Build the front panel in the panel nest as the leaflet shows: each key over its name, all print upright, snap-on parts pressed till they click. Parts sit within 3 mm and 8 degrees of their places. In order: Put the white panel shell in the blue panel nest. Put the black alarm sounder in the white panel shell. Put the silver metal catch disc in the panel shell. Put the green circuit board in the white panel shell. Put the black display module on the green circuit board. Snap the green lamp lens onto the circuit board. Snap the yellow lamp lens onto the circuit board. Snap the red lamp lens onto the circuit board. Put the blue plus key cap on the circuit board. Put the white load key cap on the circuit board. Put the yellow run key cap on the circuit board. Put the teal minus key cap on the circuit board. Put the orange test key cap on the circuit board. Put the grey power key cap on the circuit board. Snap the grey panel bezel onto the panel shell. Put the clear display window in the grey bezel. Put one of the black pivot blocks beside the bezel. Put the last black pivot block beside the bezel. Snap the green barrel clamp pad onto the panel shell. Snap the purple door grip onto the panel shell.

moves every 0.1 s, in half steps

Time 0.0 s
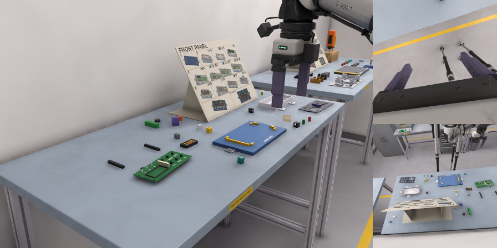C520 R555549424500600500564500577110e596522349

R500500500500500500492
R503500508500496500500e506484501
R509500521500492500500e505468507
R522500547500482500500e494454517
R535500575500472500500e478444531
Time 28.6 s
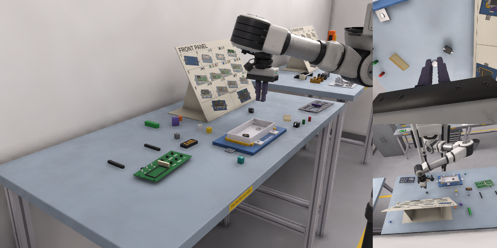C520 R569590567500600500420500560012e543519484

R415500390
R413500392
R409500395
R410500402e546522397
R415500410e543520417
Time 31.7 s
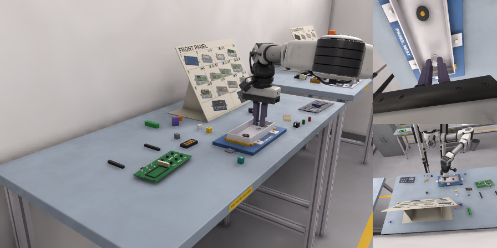C520 R559597515499600499420500560012e579528427

R500514500
R500508500
R500508500
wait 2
R500504500500500500510
R500504500500500500508
hold
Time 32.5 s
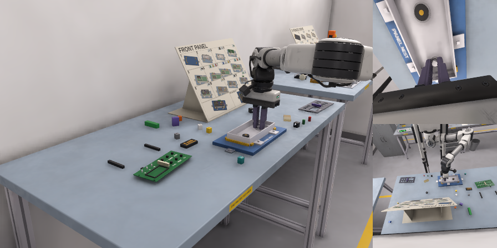C520 R559599515499600499420499560012e579529427

hold
hold
hold
hold
hold
R500478500
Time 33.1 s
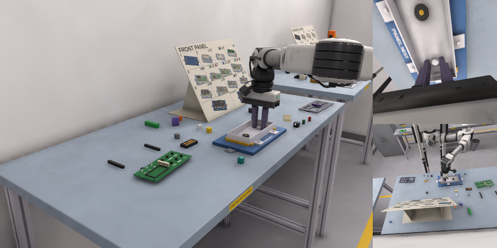C520 R559599515499600499420499560020e579529427

R498458498
R489454489
R475470477500498500538
R447486457
R425494440500498498500
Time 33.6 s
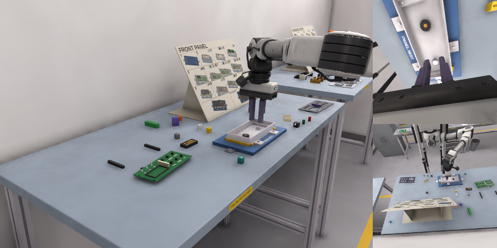C520 R554591511499600500419499559020e582525424

R409498424500496498500
R402500417500496500500
R398502414500496500500
R396502414500496500500
R396502414500496500500
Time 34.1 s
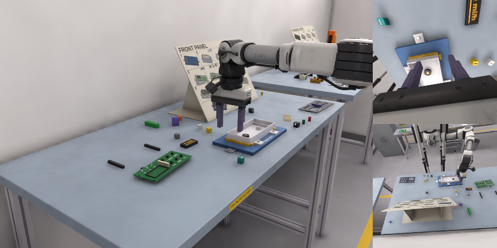C520 R529591490500600500418500557058e586529419

R398502414500496502500
R398502414500496502500
R396502414500496500500
R396504414500496500500
R398504416498496500500
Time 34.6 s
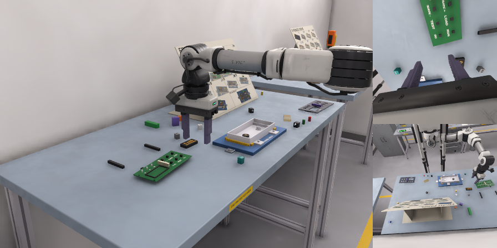C520 R503591467501600501416500554058e582532423

R403504421498496502500
R411502428500496502500
R435502445
R458502466498498502500
R479502487
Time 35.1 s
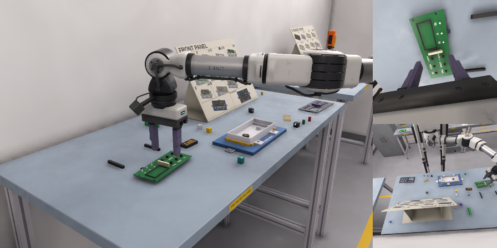C520 R485591452501600501414500551058e574535434

hold
hold
hold
hold
hold
R498500500
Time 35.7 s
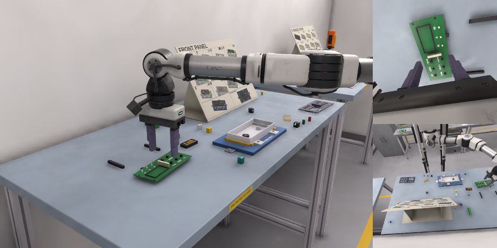C520 R484591451500600500414500551058e573535435

hold
R498500502
hold
hold
hold
R500512498500500502500
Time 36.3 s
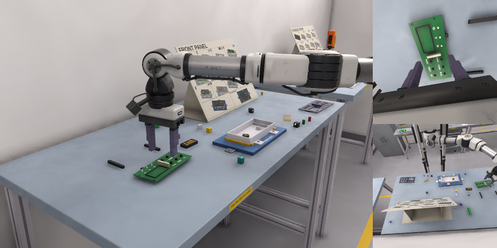C520 R483591451500600500414500551058e573535436

R502526496499500504500
R502534496
R500530498
R500524500
R500516500
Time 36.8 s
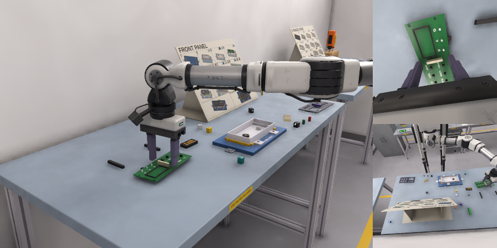C520 R483598451498600499414499551058e574538434

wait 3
R500500500500500500460
R500500500500500500460
R500500500500500500460
hold
R500500500500500500460
R500500500500500500460
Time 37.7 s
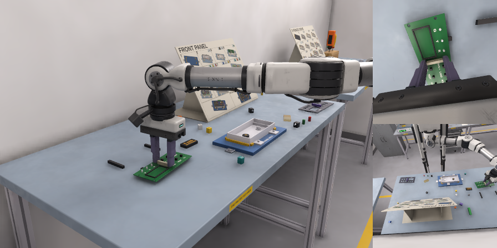C520 R483599451498600499414499551035e574539434

R500500500500500500490
R500500500500500500490
R500500500500500500490
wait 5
R500480500
R502460500
R511452507
R528460520
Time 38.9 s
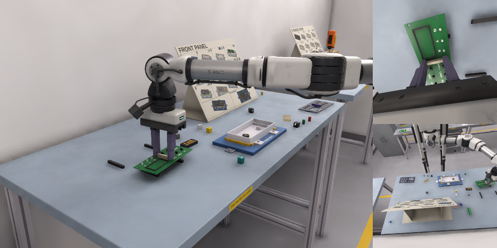C520 R484593451498600499414499551035e574536433

R553474543500502500500
R575484562500504500500
R593492577500506498500
R602496582500506498500
R606498584
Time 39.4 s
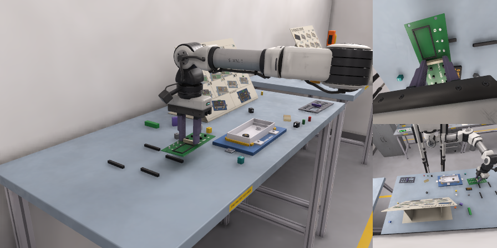C520 R503589467498600499416499554035e583530422

R608498585502504498500
R608498587502506498500
R608498587
R606498586500504498500
R606498584500506498500
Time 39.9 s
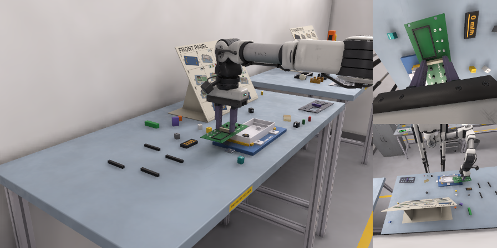C520 R530589488498600499418499557035e588526417

R600502582e491500509
R589504574502504498500e486502514
R565508555502504498500
R542508534
R520506517
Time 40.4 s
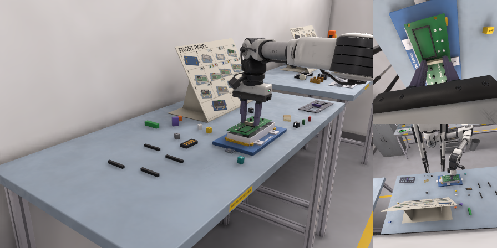C520 R550591504499600500420499560035e586526420

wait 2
R500500500
hold
R500502500
R500506500
R502512500
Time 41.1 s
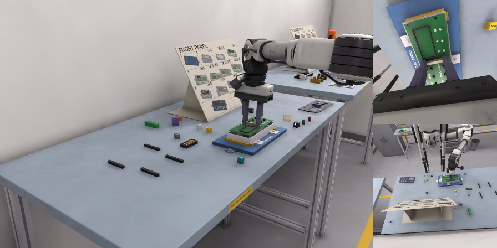C520 R551591505499600500420499560035e586526420

R502516500
R500514500
R500510500
R500508500
R500510500
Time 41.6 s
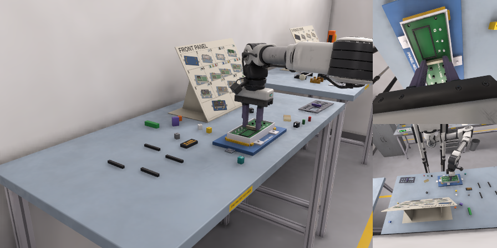C520 R551595504499600500420499560035e585528420

R500510500
R500508500
R500504500
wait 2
R500504500500500500510
R500504500500500500509
hold
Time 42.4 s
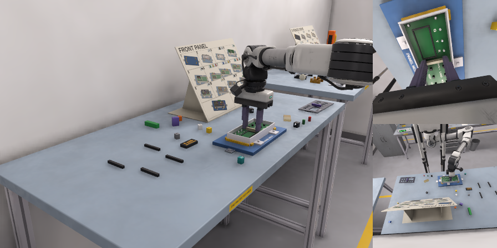C520 R551596504499600500420499560035e585528420

hold
hold
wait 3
R500488500
R498476500
R486470496
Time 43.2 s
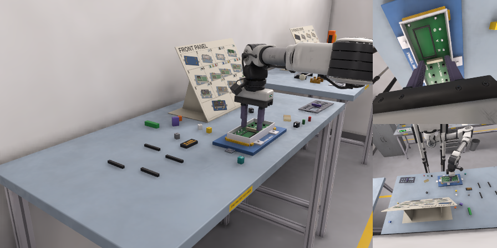C520 R551594505499600500420499560044e585527420

R469476490500502500504
R440486484
R416496477500502500500
R397502472500502498500
R387502469500504498500
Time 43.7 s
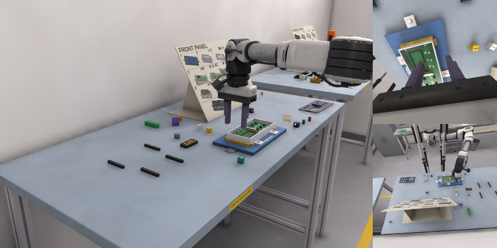C520 R534591500500600500421499561048e583528423

R383502469500504500500
R385504469500504500500
R391506470500504500500
R401508473
R426510480498502502500
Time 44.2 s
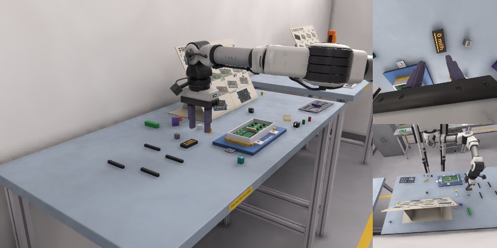C520 R507591492501600501423500564048e575532433

R451510488
R476508495500502502500
hold
hold
hold
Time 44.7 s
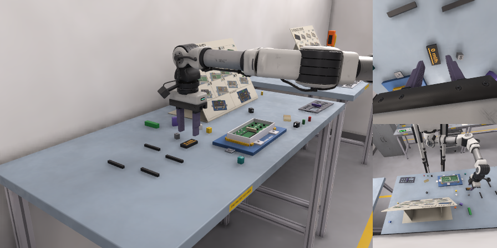C520 R500593491500600500424500565048e573533436

R502512498
R502526496
R502538496
R500538498
R500530500
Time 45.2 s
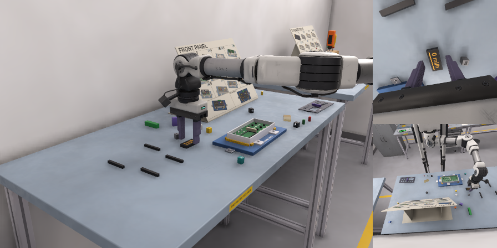C520 R500600490500600500424500564048e573536435

R500518502
hold
R500502500
R500500498500500500460
R500500500500500500460
R500500500500500500460
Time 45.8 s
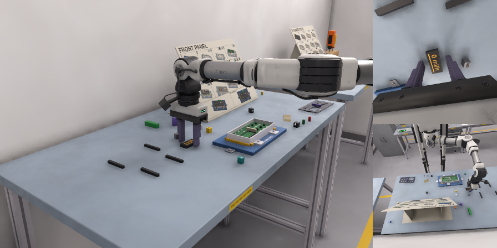C520 R500602490500600500424500564042e573537435

hold
R500500500500500500465
hold
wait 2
R500478500
R502458498
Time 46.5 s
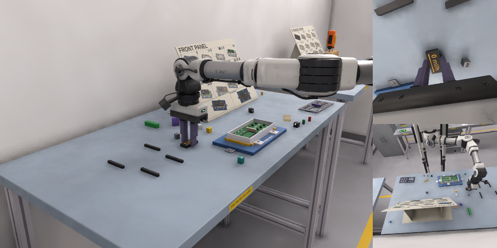C520 R500601490500600500424500564024e573537435

R516446500
R536452503500498500500
R567464509
R599478511500496500500
R623488512498496500500
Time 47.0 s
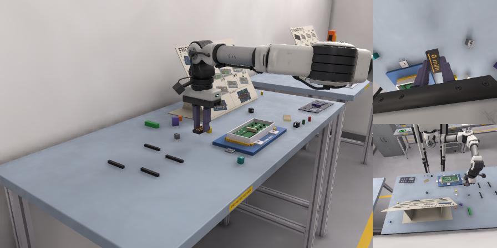C520 R513590492499600500423499563024e579530428

R633496513498496500500
R629500515500496500500
R619504513500496500500
R590506510500496498500
R558508505
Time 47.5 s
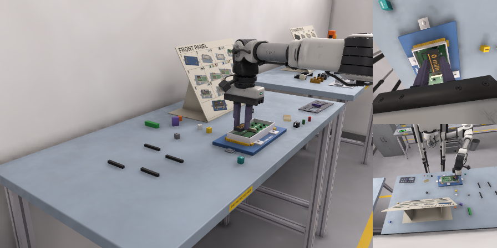C520 R543591495498600499420499561024e589526417

R526506503
hold
hold
R500500500
R500502500
R500508500
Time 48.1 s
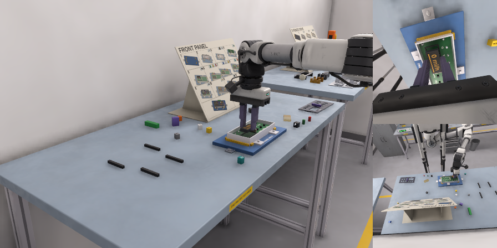C520 R546591495499600499420500560024e590526416

R500514500
R500516500
R500512500
R500510500
R500508500
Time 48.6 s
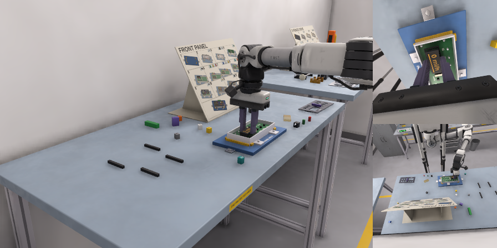C520 R546595495499600499420500560024e590527416

R500508500
R500506500
R500504500
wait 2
R500510500
R500514500
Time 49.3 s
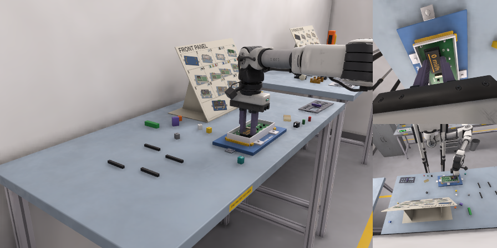C520 R546596495499600499420500560024e590528416

R500518500
R500520500
R500520500
R500518500
R500512500
R500504500
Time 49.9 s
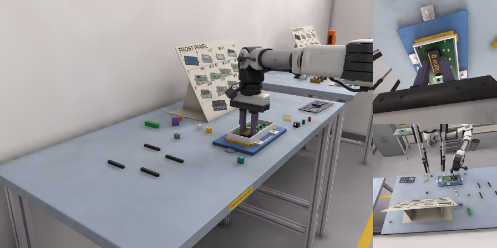C520 R546596495499600499420500560024e590528416

R500502500
hold
hold
R500502500500500500510
R500502500500500500509
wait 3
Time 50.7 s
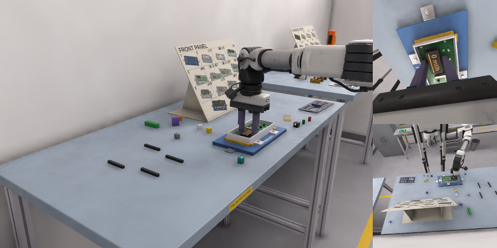C520 R546596495499600499420500560033e590528415

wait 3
R500490500
R502478502
R511472509
R528476520
R555486539
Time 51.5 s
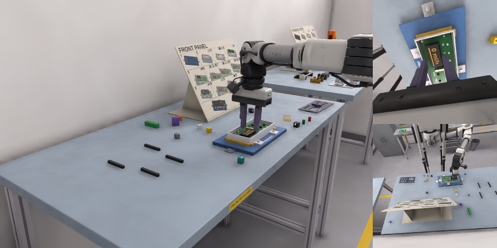C520 R549592497499600500420500560033e590526416

R577494558
R595498573e472490533
R605500580e462492543
R608500583
R608500583
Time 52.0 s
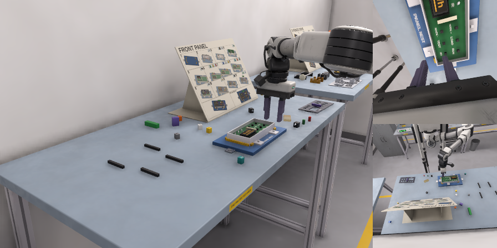C520 R573591515499600500420500560033e582522425

R608500583
R607500580
R601502576
R590506568
R568508553
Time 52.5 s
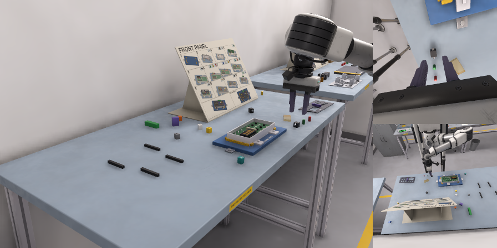C520 R599591535499600500420499560033e570517450

R542510534
R520508515
R507504505500500498500
hold
hold
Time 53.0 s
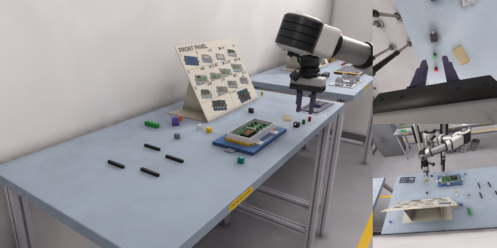C520 R605593539500600500420500560033e567517458

R500512500
R502526502
R502534502
R502532500
R500524498
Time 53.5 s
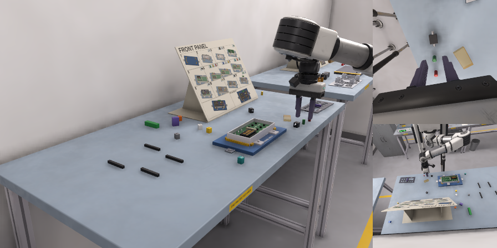C520 R605598540500600500420500560033e566520460

R500516500
R500508500
hold
hold
R500500500500500500466
hold
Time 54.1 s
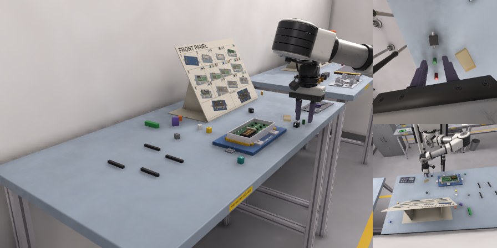C520 R605601539500600500420500560033e566521460

hold
hold
hold
hold
hold
hold
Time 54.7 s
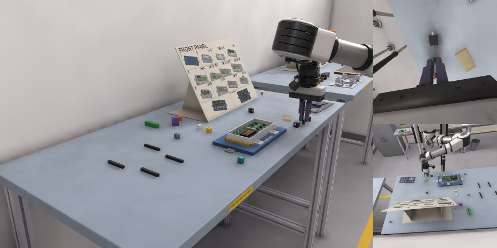C520 R605601539500600500420500560008e566521460

R500480500
R496458498
R487446492
R472448482
R446460467
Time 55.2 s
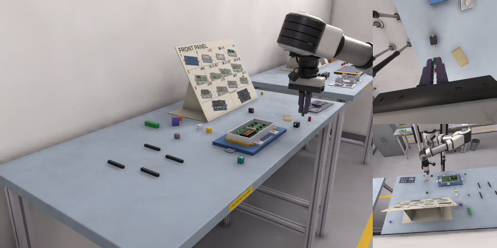C520 R602591538500600500420500560008e568517455

R424474452
R405488441
R398496434
R394500432
R394502432
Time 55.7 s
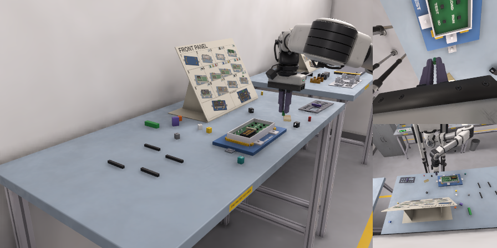C520 R579588523501600500420501560008e578520432

R394502434
R394502434500500502500
R394500434
R394500434
R399502436
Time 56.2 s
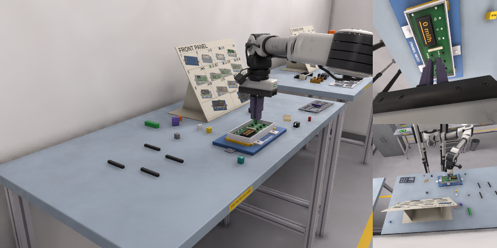C520 R552588506500600500420500560008e585525421

R410506444
R435508459
R457510474
R479506487
hold
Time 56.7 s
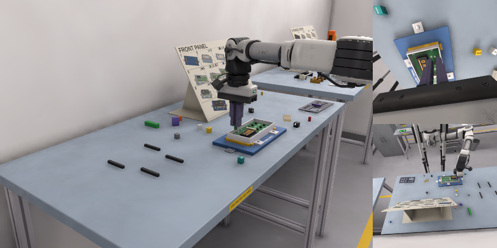C520 R537590496500600499420500560008e586527420

hold
hold
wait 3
R502500502
hold
hold
